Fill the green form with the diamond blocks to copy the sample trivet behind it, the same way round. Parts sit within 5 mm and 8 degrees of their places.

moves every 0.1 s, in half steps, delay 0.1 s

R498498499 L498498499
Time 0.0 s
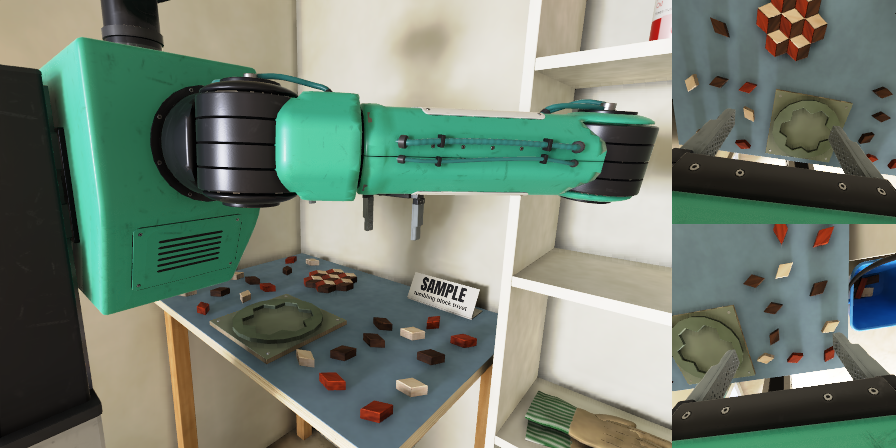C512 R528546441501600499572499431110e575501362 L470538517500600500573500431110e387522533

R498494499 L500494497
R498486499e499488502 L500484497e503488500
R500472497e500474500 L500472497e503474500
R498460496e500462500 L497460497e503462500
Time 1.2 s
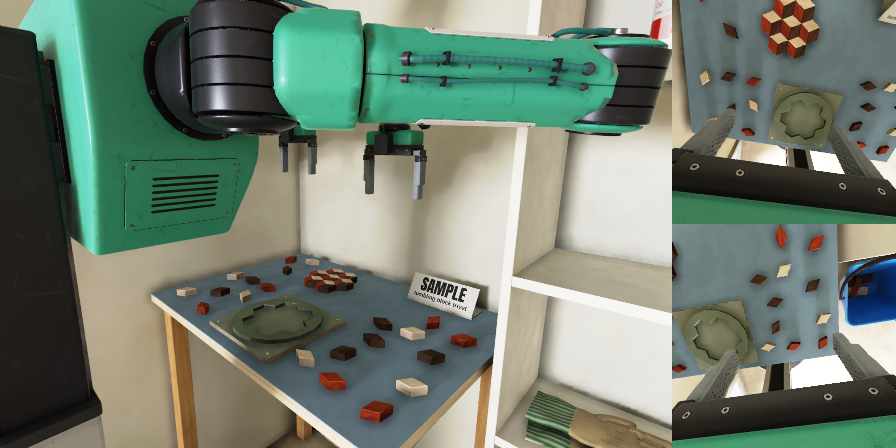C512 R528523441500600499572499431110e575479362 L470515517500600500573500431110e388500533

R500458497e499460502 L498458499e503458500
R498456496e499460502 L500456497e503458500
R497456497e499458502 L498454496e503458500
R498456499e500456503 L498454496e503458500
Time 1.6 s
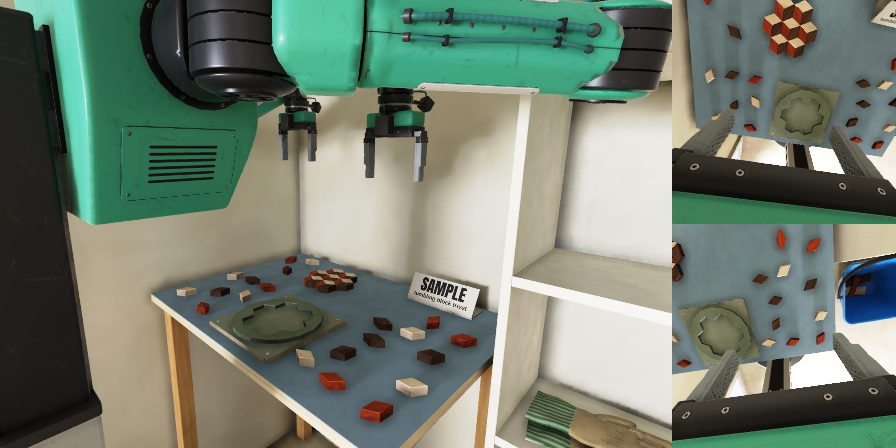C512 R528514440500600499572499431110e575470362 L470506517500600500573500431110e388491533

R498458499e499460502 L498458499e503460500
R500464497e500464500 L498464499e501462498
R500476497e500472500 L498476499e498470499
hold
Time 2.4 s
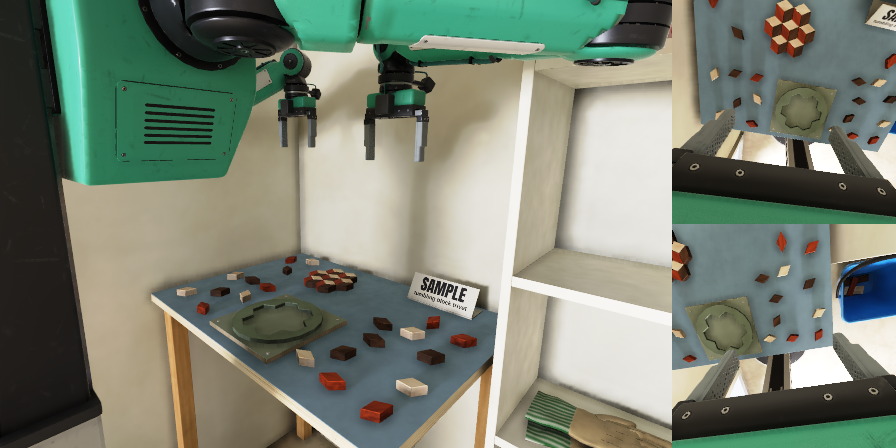C512 R528507441500600499572499431110e575462362 L470499517500600500573500431110e387483533

L498496496 B501500498
B505500487
B511500470
B516501457
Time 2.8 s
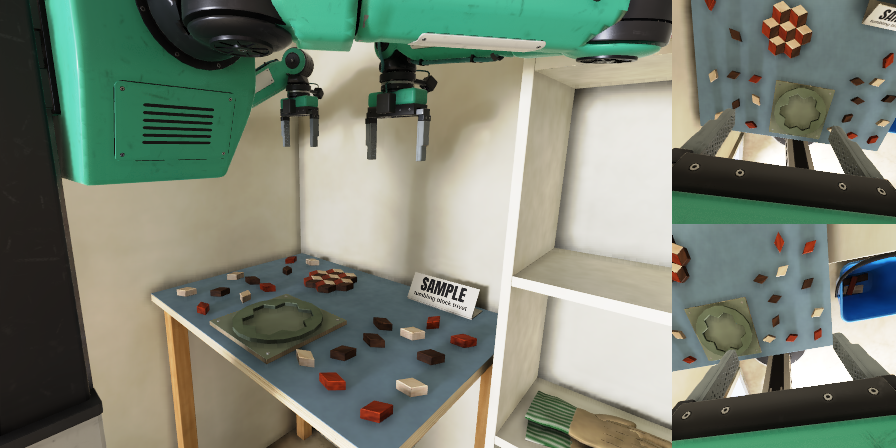C512 R530506438501600499569499428110e575462357 L476499516501600500570500428110e395483535

B517501454
B514500464
B507500482
hold
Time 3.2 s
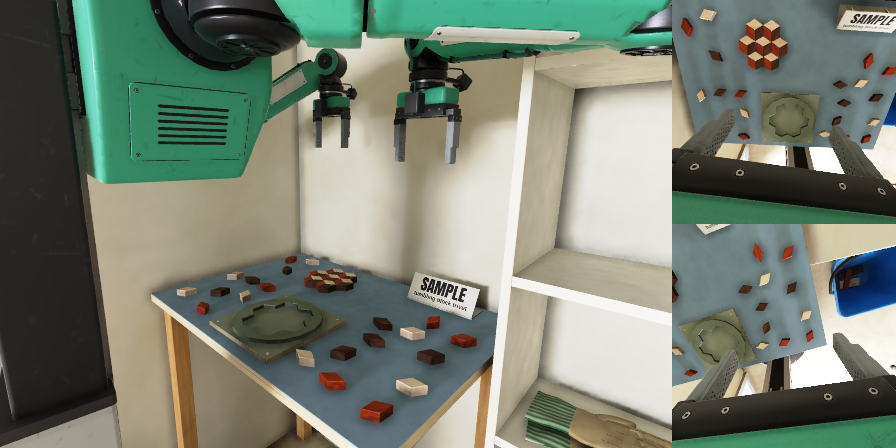C512 R542507430500600499562499421110e576462346 L496499514500600500562500422110e414483541

hold
hold
hold
hold
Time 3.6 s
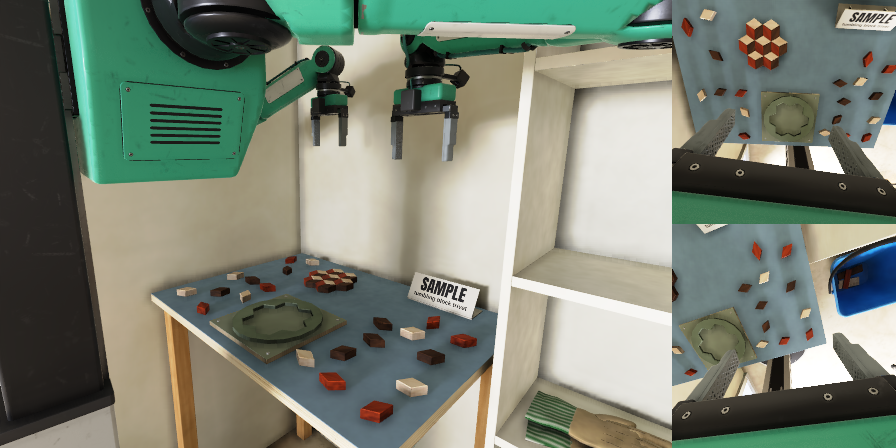C512 R539506430501600499562499421110e576462346 L493499514501600500562500422110e414483541

R506502500
hold
hold
hold
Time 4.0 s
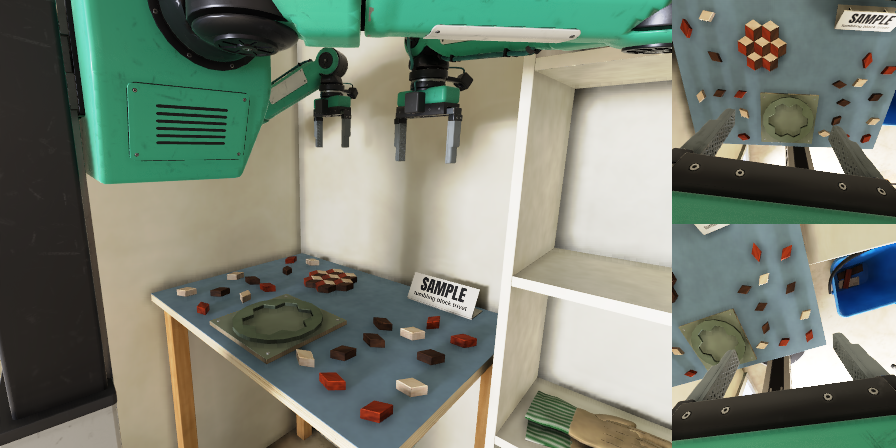C512 R541507430500600499562499421110e576462346 L494499514500600500562500422110e414483541

hold
R500500500500500500460 L500500500500500500460
R501500498500500500460 L501500498500500500460
R500500497500500500460 L500498497500500500460
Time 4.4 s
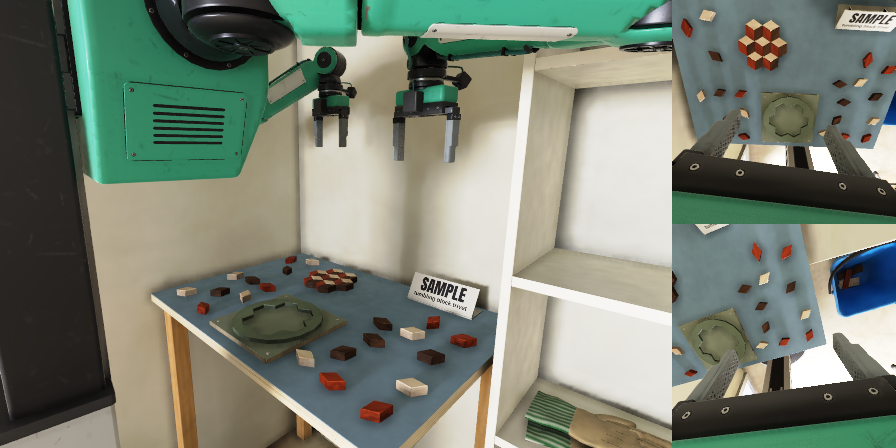C512 R540507430500600499562499421089e576462346 L494499514500600500562500422076e414483541

R497498497500500500460 L498496496500500500466
R497498497500500500472
L497498497
R498498499
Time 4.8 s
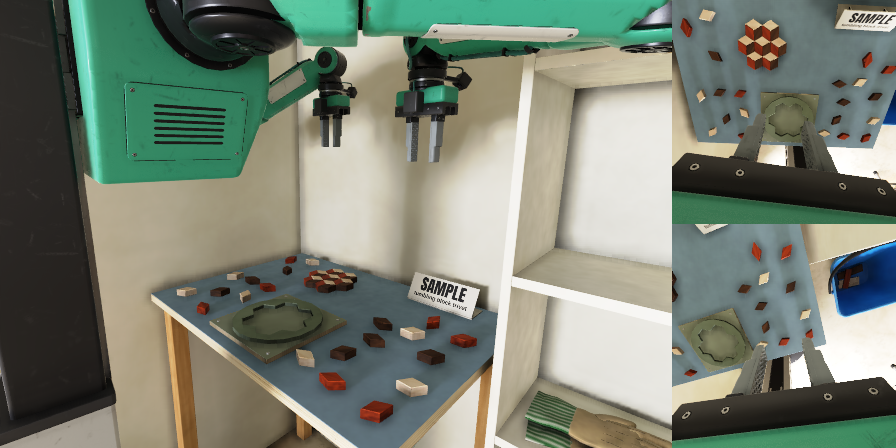C512 R540507430500600499562499421042e576462346 L494499514500600500562500422042e414483541

hold
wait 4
R495496496 L497498497
R497496495 L495496496
hold
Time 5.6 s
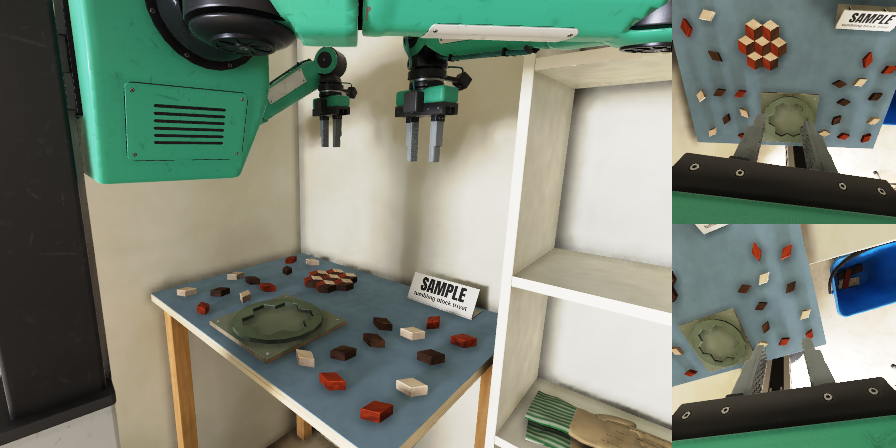C512 R540507430500600499562499421042e576462346 L494499514500600500562500422042e414483541

hold
hold
hold
L503500500
L509504505500500497500
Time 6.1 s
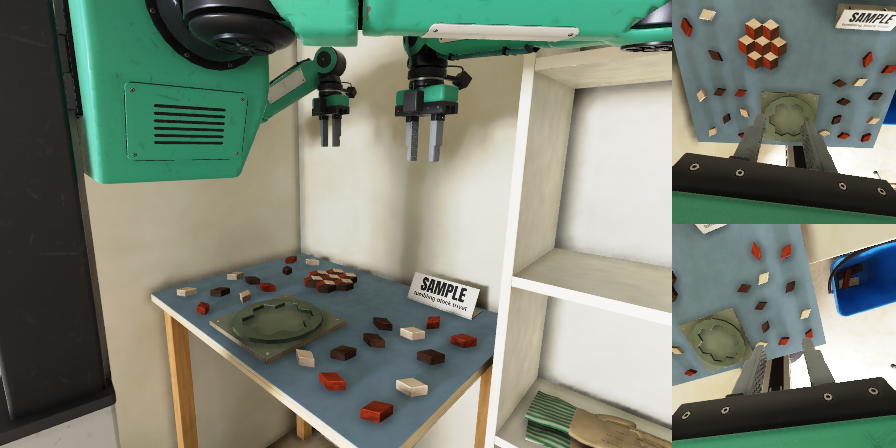C512 R540507430500600499562499421042e576462346 L494499514500600500562500422042e414483541

L517510511498498493500e505522494
L524516521496496489500e503538490
L532524530496494486500e506552484
L536534541496492483500e506554481
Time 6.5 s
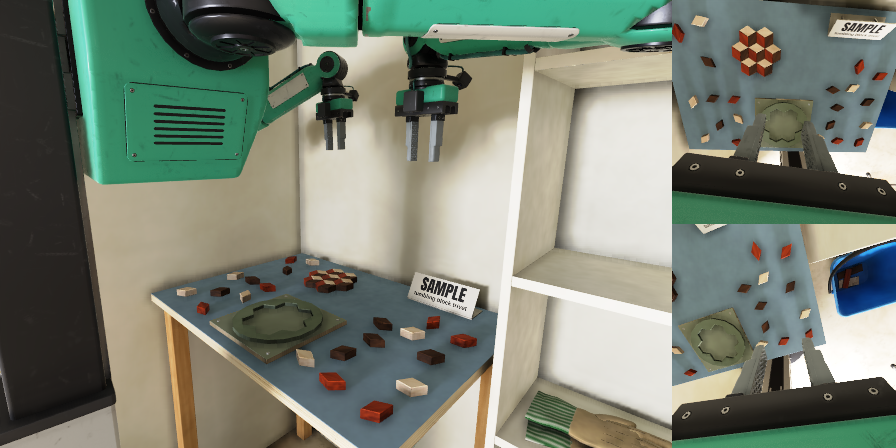C512 R540507430500600499562499421042e576462346 L499502518507600498564494424042e414489539

L537544550496490483500e502564476
L532556561496488483500e499572470
L527570573496486483500e497582463
L515588581497482485500e491586458
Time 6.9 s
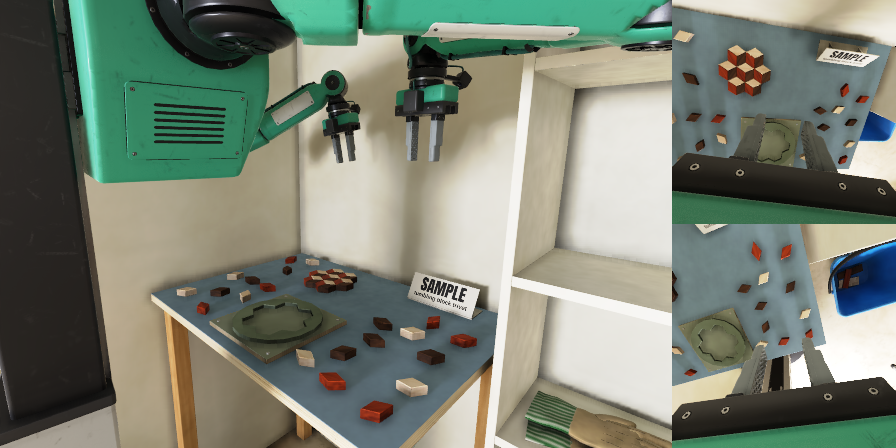C512 R540507430500600499562499421042e576462346 L507514531519598495569483429042e414504533

L497604590499480489500e486588451
L476620593501478493500e480586446
L456638591501476498500e475586440
L435650586503476503500e469582437
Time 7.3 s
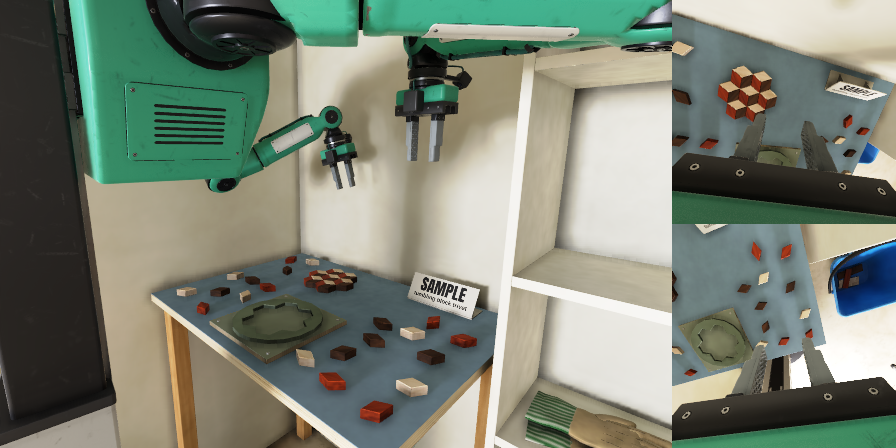C512 R540507430500600499562499421042e576462345 L504538550525597496578478441042e409522522

L412658575504478508500e466576435
L394660562504480514500e464568435
L382658546501482517500e465560436
L376648531500484518500e465552439
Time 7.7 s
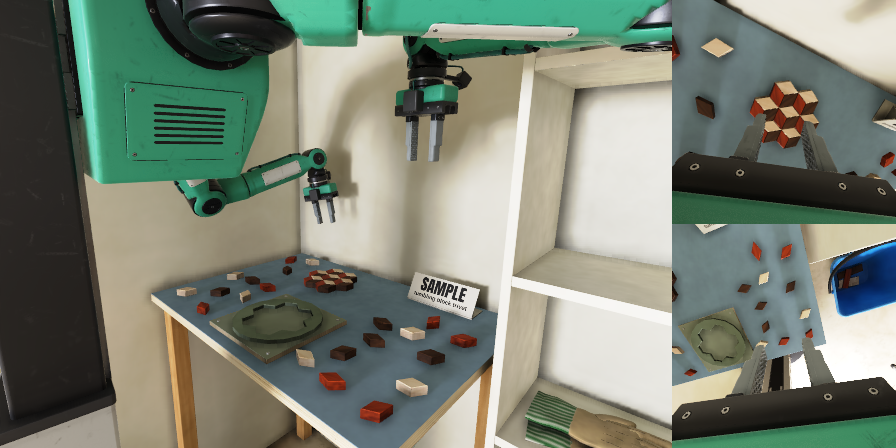C512 R540507430500600499562499421042e576462346 L484571564517599500587485453042e401536509

L377632518502486520500e469542444
L387612506500490518500e472534453
L401590499500494516500e476524461
L423568495500496513500e483518470
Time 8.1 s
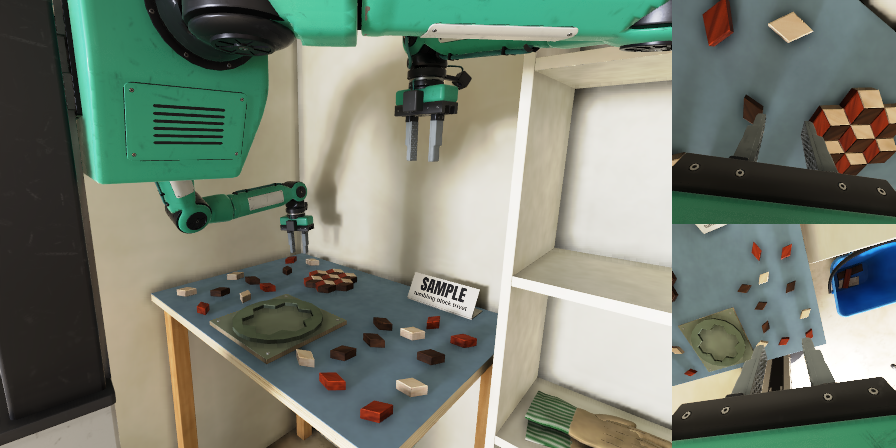C512 R540507430500600499562499421042e576462346 L460596567505600500591496460042e394544498

L449540496501496508500e491510482
L474518496
L491504498
L498498499502500501500
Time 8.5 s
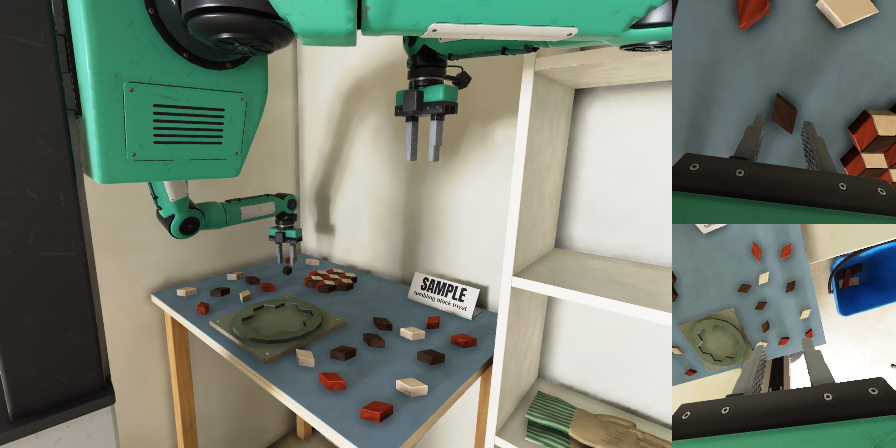C512 R540507430500600499562499421042e576462346 L453602567501600500592499461042e391545496

hold
hold
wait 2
L501498498
hold
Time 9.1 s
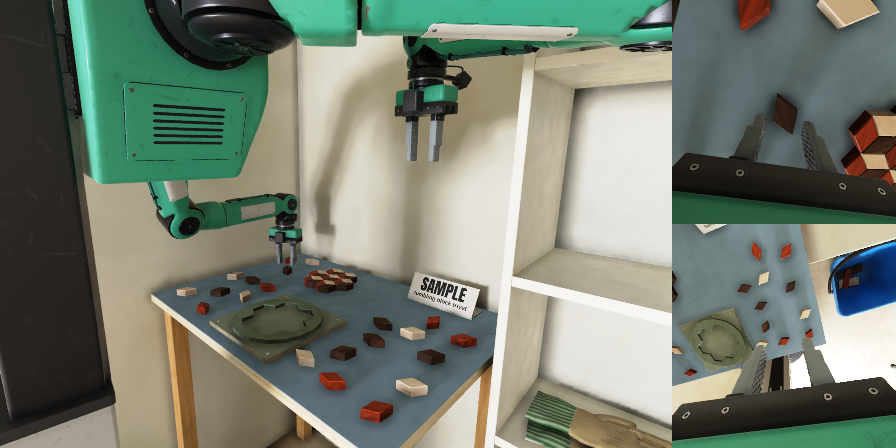C512 R540507430500600499562499421042e576462346 L453602567501600500592500461042e392545496

hold
hold
R500526497500502500500
R503560497500506500500
R508594496500510500500
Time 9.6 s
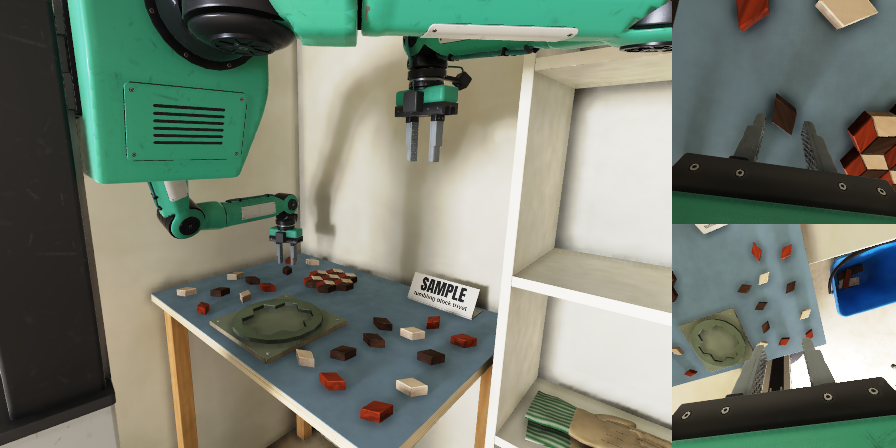C512 R540510430500600499561499421042e576465345 L454602567501600500592500461042e392545496

R512614495503512500500
R512626495503512500500
R512626495501512498500
R511626496500512500500 L498496499
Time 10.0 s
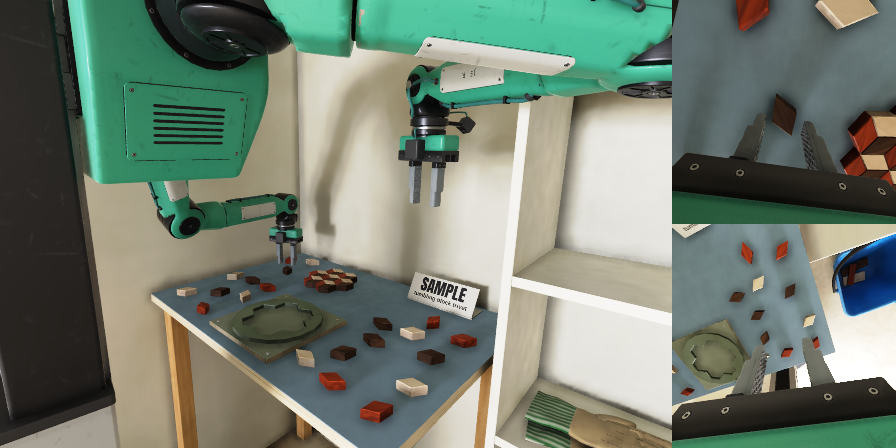C512 R543534429500600499554500416042e574478342 L454602567501600500592500461042e392545496

R510626498500514500500e490552497
R511626496503514500500
R511626496503512500500
R510626495501512498500
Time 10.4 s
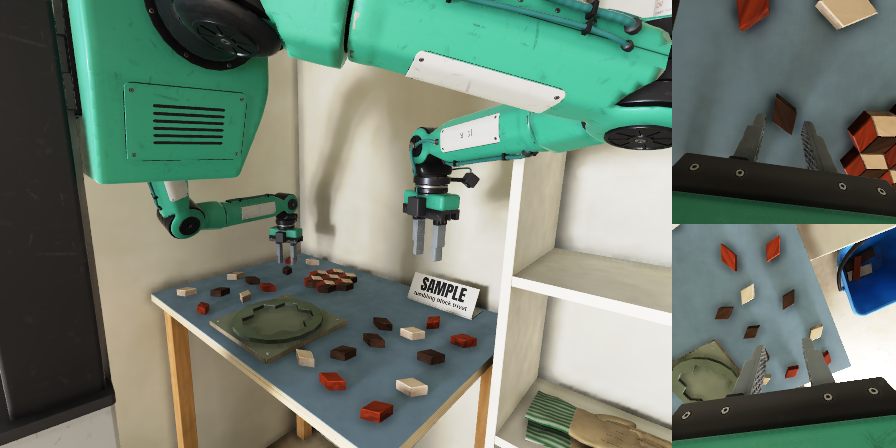C512 R545561429500600500546500411042e571489342 L454602567501600500592500461042e392545496

R511626496501512498500
R511626496501512498500
R511622496503514500500
R508606496502512501500
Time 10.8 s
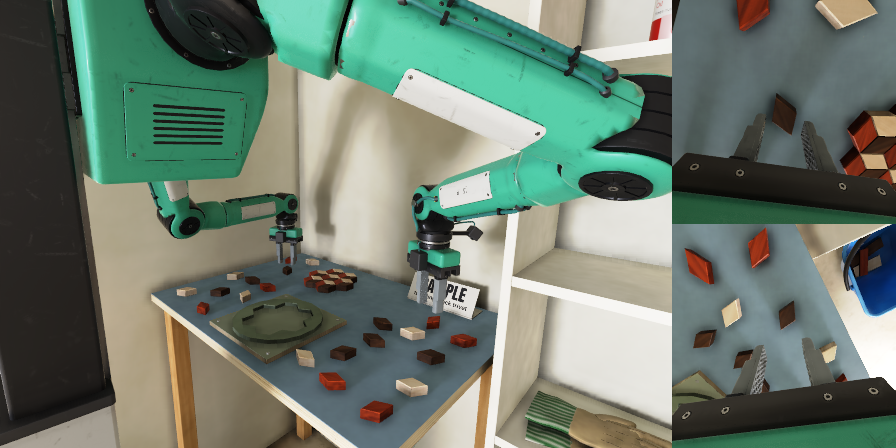C512 R548588428500600499539499408042e567501344 L454602567501600500592500461042e392545496

R508584496500508500500
R504546498501504498500
R501516498
hold
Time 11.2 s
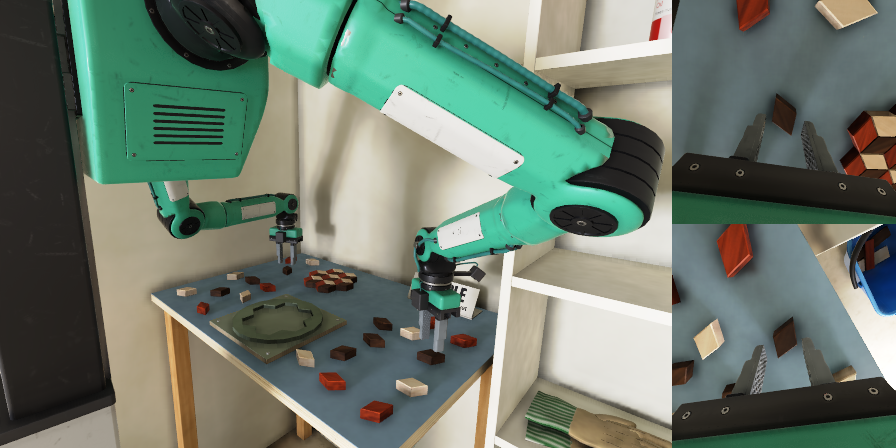C512 R549603428500600500534500406042e564507346 L454602567501600500592500461042e392545496

hold
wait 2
R500498500
hold
R500498500
